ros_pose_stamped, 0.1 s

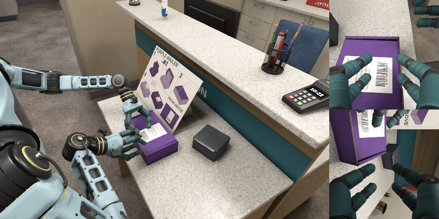R 394 -112 154, 87 -14 -47, 47 -7 88, 26, tips 19 -21 131, 19 21 131, -19 21 131, -19 -21 131. L 471 -19 113, -8 -76 -65, -99 13 -3, 37, tips 19 27 131, 19 -26 131, -19 -30 130, -19 31 131. Base. Camera 153 -554 746, 48 59 -65, 77 -64 0
right_pose: {position: {x: 0.3936, y: -0.1122, z: 0.1544}, orientation: {x: 0.653, y: 0.556, z: 0.334, w: 0.391}}
right_gripper: {position: 0.0259}
right_thumb: {thumb_x: 0.0185, thumb_y: -0.0212, thumb_z: 0.1311}
right_index: {index_x: 0.0186, index_y: 0.0210, index_z: 0.1313}
right_middle: {middle_x: -0.0186, middle_y: 0.0211, middle_z: 0.1312}
right_ring: {ring_x: -0.0186, ring_y: -0.0210, ring_z: 0.1308}
left_pose: {position: {x: 0.4712, y: -0.0186, z: 0.1125}, orientation: {x: 0.593, y: -0.687, z: 0.288, w: 0.305}}
left_gripper: {position: 0.0369}
left_thumb: {thumb_x: 0.0190, thumb_y: 0.0268, thumb_z: 0.1308}
left_index: {index_x: 0.0186, index_y: -0.0263, index_z: 0.1311}
left_middle: {middle_x: -0.0186, middle_y: -0.0302, middle_z: 0.1304}
left_ring: {ring_x: -0.0186, ring_y: 0.0309, ring_z: 0.1308}
base: {forward: 0.0000, left: 0.0000, turn_left: 0.000}

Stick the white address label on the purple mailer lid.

right_pose: {position: {x: 0.3917, y: -0.1118, z: 0.1551}, orientation: {x: 0.653, y: 0.556, z: 0.334, w: 0.392}}
right_gripper: {position: 0.0260}
right_thumb: {thumb_x: 0.0185, thumb_y: -0.0213, thumb_z: 0.1311}
right_index: {index_x: 0.0186, index_y: 0.0211, index_z: 0.1312}
right_middle: {middle_x: -0.0186, middle_y: 0.0212, middle_z: 0.1312}
right_ring: {ring_x: -0.0186, ring_y: -0.0215, ring_z: 0.1306}
left_pose: {position: {x: 0.4562, y: 0.0309, z: 0.1433}, orientation: {x: 0.636, y: -0.646, z: 0.310, w: 0.286}}
left_gripper: {position: 0.0394}
left_thumb: {thumb_x: 0.0190, thumb_y: 0.0271, thumb_z: 0.1308}
left_index: {index_x: 0.0186, index_y: -0.0272, index_z: 0.1310}
left_middle: {middle_x: -0.0186, middle_y: -0.0288, middle_z: 0.1310}
left_ring: {ring_x: -0.0186, ring_y: 0.0289, ring_z: 0.1308}
base: {forward: -0.0001, left: -0.0001, turn_left: 0.000}
